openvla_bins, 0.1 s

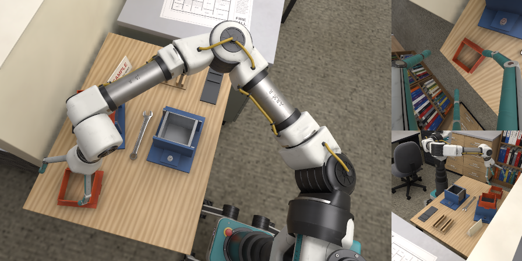R -364 136 771, -55 42 73, 84 29 46, 146, tips 0 -80 199, 69 40 200, -69 39 199. Base. Camera 987, 10 -35 -93

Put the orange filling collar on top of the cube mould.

124 132 138 131 140 124 213 128 128 128 128 128 128 128 128 128 128 128 128
